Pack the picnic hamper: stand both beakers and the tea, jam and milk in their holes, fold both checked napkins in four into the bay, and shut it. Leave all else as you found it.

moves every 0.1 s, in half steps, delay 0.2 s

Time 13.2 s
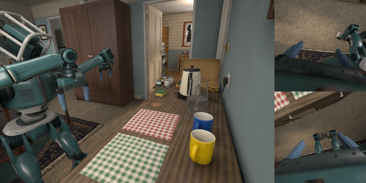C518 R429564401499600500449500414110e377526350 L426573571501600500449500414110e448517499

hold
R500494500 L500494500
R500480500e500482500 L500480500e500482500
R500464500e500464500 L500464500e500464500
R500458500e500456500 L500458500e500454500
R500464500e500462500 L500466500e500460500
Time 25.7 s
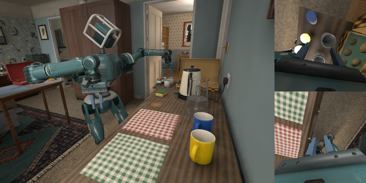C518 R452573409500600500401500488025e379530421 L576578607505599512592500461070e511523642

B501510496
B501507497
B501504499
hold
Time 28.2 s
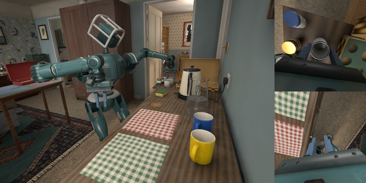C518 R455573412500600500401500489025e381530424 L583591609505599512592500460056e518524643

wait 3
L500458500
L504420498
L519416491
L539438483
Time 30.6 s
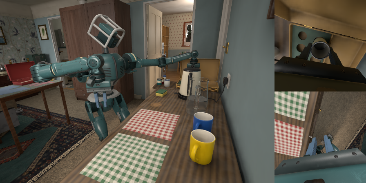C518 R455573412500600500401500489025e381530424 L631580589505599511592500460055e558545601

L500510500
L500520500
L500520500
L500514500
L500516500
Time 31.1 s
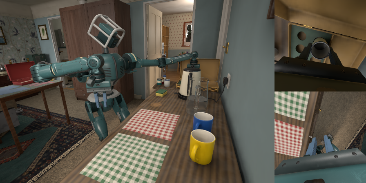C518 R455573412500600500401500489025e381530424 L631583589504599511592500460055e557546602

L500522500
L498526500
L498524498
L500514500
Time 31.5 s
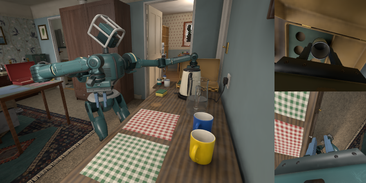C518 R455573412500600500401500489025e381530424 L631588589505599511592500460055e557548603

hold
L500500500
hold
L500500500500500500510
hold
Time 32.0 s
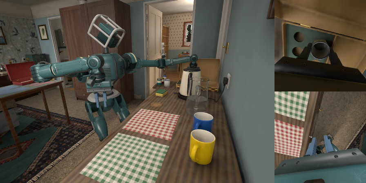C518 R455573412500600500401500489025e381530424 L630590589505599511592500460055e557548603

hold
hold
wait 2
L500492498
L500458498
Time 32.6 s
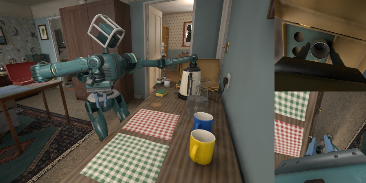C518 R455573412500600500401500489025e381530424 L631589589505599511592500460065e557548603

L496428500500500500505
L470434500
L440462500
L416486502
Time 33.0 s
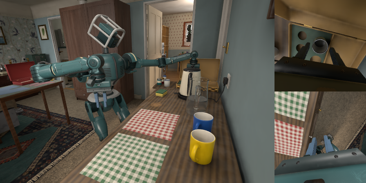C518 R455573412500600500401500489025e381530424 L628578588505599511592500460070e557545604

L404498499500500500500
L398502497
L394504497e433438579
L394506497e434440563
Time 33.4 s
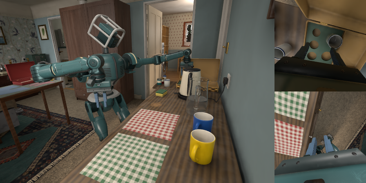C518 R455573412500600500401500489025e381530424 L610577589506599512592499460070e545538623

L396508497e436448553
L396508497
L396506497498500502500
L396504499
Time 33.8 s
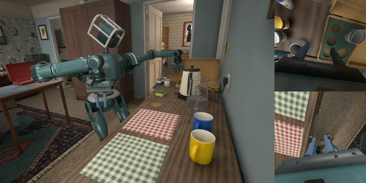C518 R455572412500600500401500489025e381530424 L588578588506599511592499460070e532527635

L404504499
L438504498
L474504498
hold
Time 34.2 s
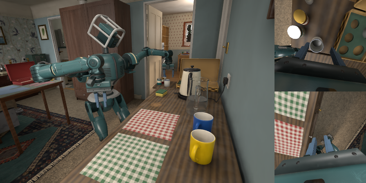C518 R455573412500600500401500489025e381530424 L570578588506599511591499460070e520521641

L500500500
L500502502
L500522500
L500544500500502502500
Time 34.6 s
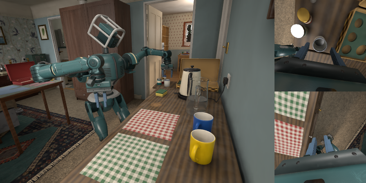C518 R455573412500600500401500489025e381530424 L570579588505599511592500460070e520520641

L498556500
L498552500
L500534500
L500516500
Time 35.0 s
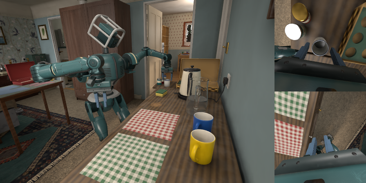C518 R455573412500600500401500489025e381530424 L570589588504599511591501459070e521521640

hold
L500502500
L500500500500500500496
hold
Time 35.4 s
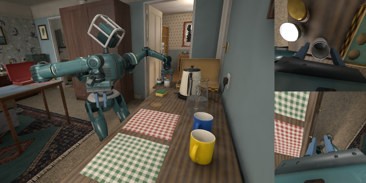C518 R455573412500600500401500489025e381530424 L570591588504599511591501459070e522521640

L500500500500500500496
hold
L500500500500500500496
hold
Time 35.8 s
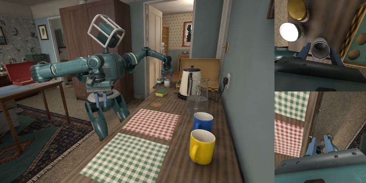C518 R455573412500600500401500489025e381530424 L570591588504599511591501459062e522521640

L500500500500500500496
hold
L500500500500500500496
hold
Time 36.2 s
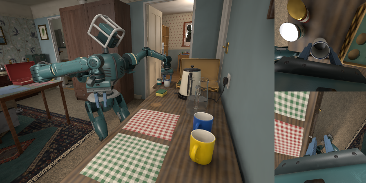C518 R455573412500600500401500489025e381530424 L570591588504599511591501459055e522521640

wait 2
L502458500
L506418498e494504504
L523414490
L545440481
L570468471
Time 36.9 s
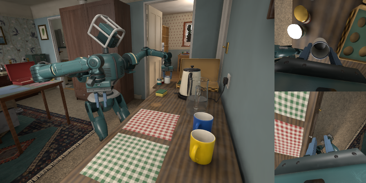C518 R455573412500600500401500489025e381530424 L571578587505599511591500459055e522522640

L590488464
L599498459500500498500
L601500459
L601500459
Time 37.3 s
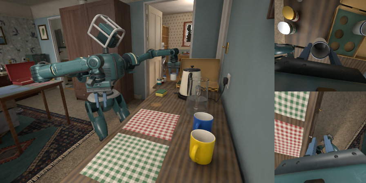C518 R455573412500600500401500489025e381530424 L589574580504599511591501459055e538530631

L601500459
L601500459502498498500
L597504459e553540392
L574522467
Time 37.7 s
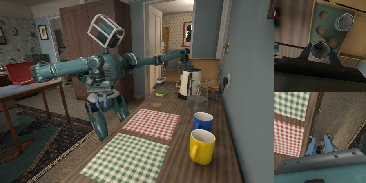C518 R455573412500600500401500489025e381530424 L609574572503599510591501460055e553546611

L549536481
L526530492
hold
L502500500
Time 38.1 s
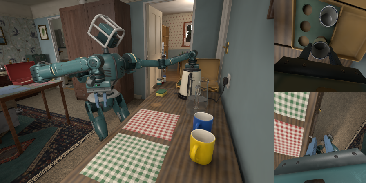C518 R455573412500600500401500489025e381530424 L620580567504599511592501460055e558549599

hold
hold
L500510500
L500518502
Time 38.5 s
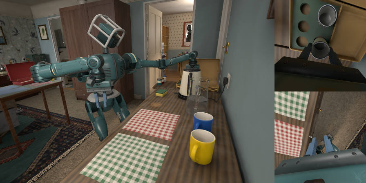C518 R455573412500600500401500489025e381530424 L621580567505599511592500460055e558549599

L500518502
L500514502
L500516500
L500522500
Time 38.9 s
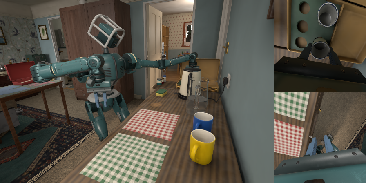C518 R455573412500600500401500489025e381530424 L621584567505599511592500460055e557550600

L500526500
L500524500
L500514500
hold
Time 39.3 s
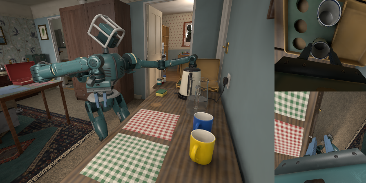C518 R455573412500600500401500489025e381530424 L621589567505599511592500460055e557552601

hold
L500500500500500500510
hold
hold
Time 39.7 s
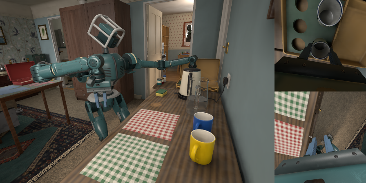C518 R455573412500600500401500489025e381530424 L621589567505599511592500460060e557552601

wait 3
L500492500
L498456500
L494424502500500500497
L467432516
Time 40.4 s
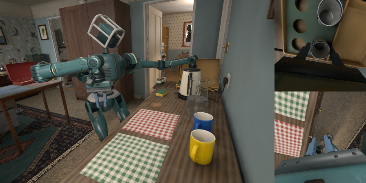C518 R455573412500600500401500489025e381530424 L621588567505599511592500460065e557551601

L436466535
L415492550500500500500
L407500553
L403502551
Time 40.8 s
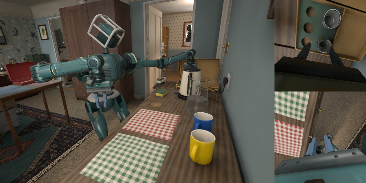C518 R455573412500600500401500489025e381530424 L612577572505599511592500460062e552546613

L401502549e416402588
L401504551e411412572
L401506553498500502500e406428563
L401506553
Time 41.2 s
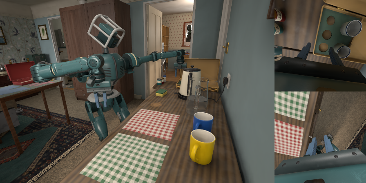C518 R455573412500600500401500489025e381530424 L593577582506599512591499460062e535527632

L401504551
L401504551
L401504553
L403504553
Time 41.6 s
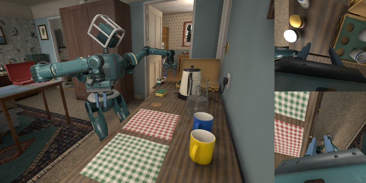C518 R455573412500600500401500489025e381530424 L573578593506599511591499459062e514516642

L409504546e391490522
L442502528
L479502512
hold
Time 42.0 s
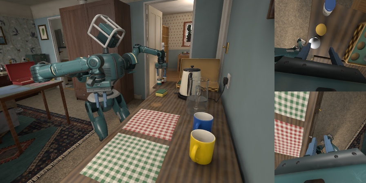C518 R455573412500600500401500489025e381530424 L554579604506599511591499460062e493513647

hold
hold
hold
L500526500
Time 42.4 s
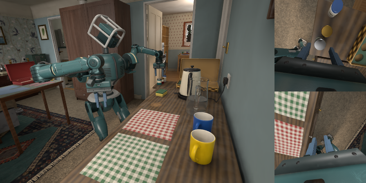C518 R455573412500600500401500489025e381530424 L553579604505599511591500459062e493512647

L500552502
L502566500500500502500
L502562500
L500542500
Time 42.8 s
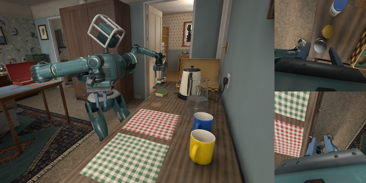C518 R455573412500600500401500489025e381530424 L553588604505599511591500460062e496513647

L500518500
hold
hold
L500500500500500500496
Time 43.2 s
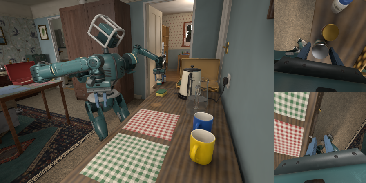C518 R455573412500600500401500489025e381530424 L553593604504599511591500460062e498514646

hold
L500500500500500500496
hold
L500500500500500500496
hold
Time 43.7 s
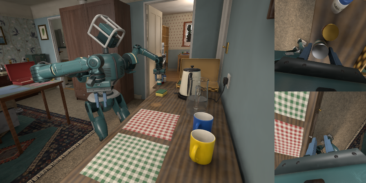C518 R455573412500600500401500489025e381530424 L553593604504599511591500460054e498514646

L500500500500500500496
hold
L500500500500500500496
hold
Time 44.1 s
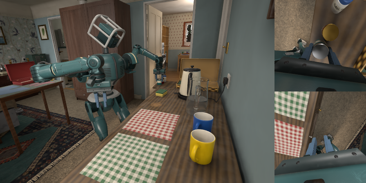C518 R455573412500600500401500489025e381530424 L553593604504599511591500460047e498514646

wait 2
L502456500e484500503
L506416498
L521414485
L542440469
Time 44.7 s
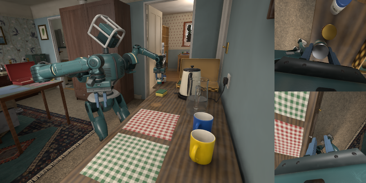C518 R455573412500600500401500489025e381530424 L554585604505599511591500460047e496513647

L569470453
L586490444
L592500437e614534468
L594500437e610546462
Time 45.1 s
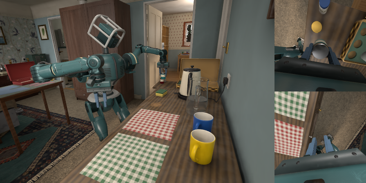C518 R455573412500600500401500489025e381530424 L566577595504599511592501460047e511514643

L594500437e603552455
L594500437500502496500e600566445
L594498437
L590502440
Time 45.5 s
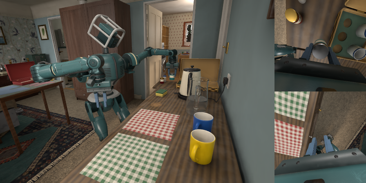C518 R455573412500600500401500489025e381530424 L585577582504599511591501459047e534525633

L569524453
L546542469
L523530486
L508512495
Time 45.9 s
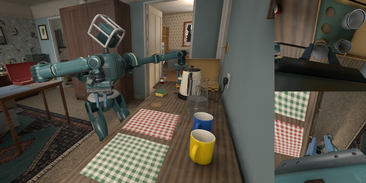C518 R455573412500600500401500489025e381530424 L600581572505599511591500459047e547541621

L502500500
hold
hold
hold
L500508500
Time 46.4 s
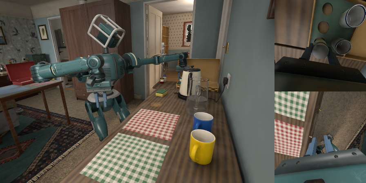C518 R455573412500600500401500489025e381530424 L601583571505599511591500459047e548542620

L500518500
L498518500
L498514500
L500516500
L500524502
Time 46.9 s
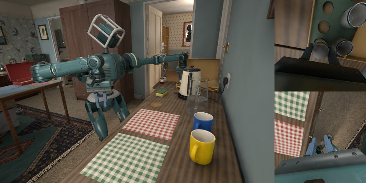C518 R455573412500600500401500489025e381530424 L601586571505599511591499459047e547541621

L500526502
L500524500
hold
L500504500
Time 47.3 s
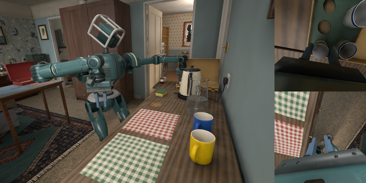C518 R455573412500600500401500489025e381530424 L601590572505599511591500459047e547541621

L500500500
hold
L500500500500500500510
hold
hold
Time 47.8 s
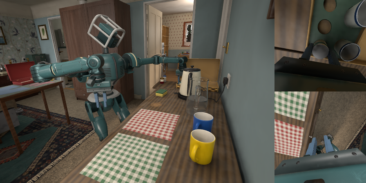C518 R455573412500600500401500489025e381530424 L601592572505599511591499459048e547541621

hold
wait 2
L500492500
L500460500
L496428504
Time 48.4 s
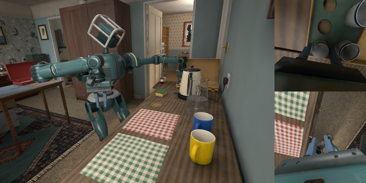C518 R455573412500600500401500489025e381530424 L601591572505599511591499459057e547541621

L481430519
L465454539
L448480558
L437494569500498502500
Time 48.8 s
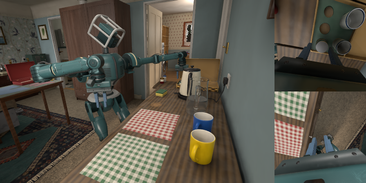C518 R455573412500600500401500489025e381530424 L597579576506599511591499459057e544536625

L431500573e416420554
L433502573e413440548
L433502573
L433502573
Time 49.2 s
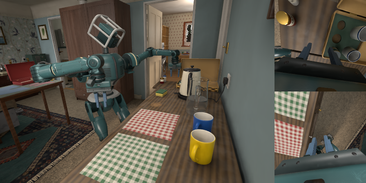C518 R455573412500600500401500489025e381530424 L584578590505599511591500460057e527519636

L433500573
L433500573
L433502573
L436502567
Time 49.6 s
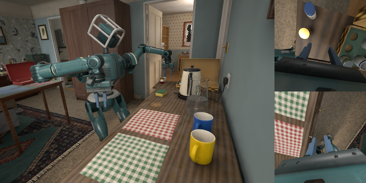C518 R455573412500600500401500489025e381530424 L570578606505599511591499460057e507512643

L459500543
hold
hold
hold
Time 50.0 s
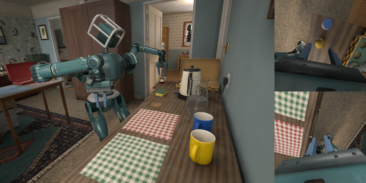C518 R455573412500600500401500489025e381530424 L561579615505599511591499459057e494510645

L500500500
hold
L500516500
L500542502e512510501
L502562502502500500500e516516505
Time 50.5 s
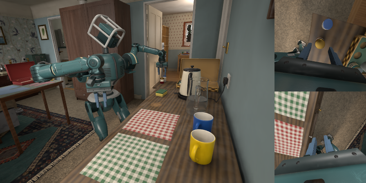C518 R455573412500600500401500489025e381530424 L561579615505599511591500460057e495510645

L502568502e522518502
L500554500
L500530500
L500510500
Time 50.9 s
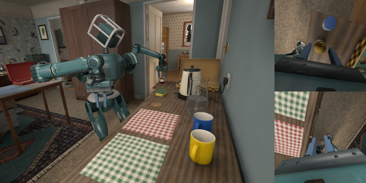C518 R455573412500600500401500489025e381530424 L562591615505599512592500460057e498513646

hold
hold
L500500500500500500496
hold
hold
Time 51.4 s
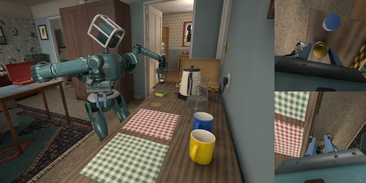C518 R455573412500600500401500489025e381530424 L562594615505599512592500460057e499513646

L500500500500500500496
hold
L500500500500500500496
hold
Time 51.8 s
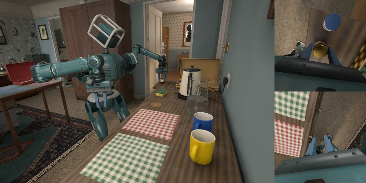C518 R455573412500600500401500489025e381530424 L562594615505599512592500460049e499513646

L500500500500500500496
hold
L500500500500500500496
hold
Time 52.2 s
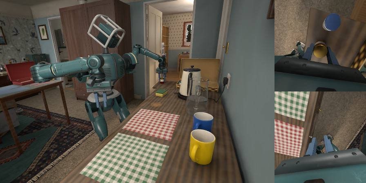C518 R455573412500600500401500489025e381530424 L562594615505599512592500460041e499513646

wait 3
L500458500
L504420498
L519414487
L540438475
L565468461
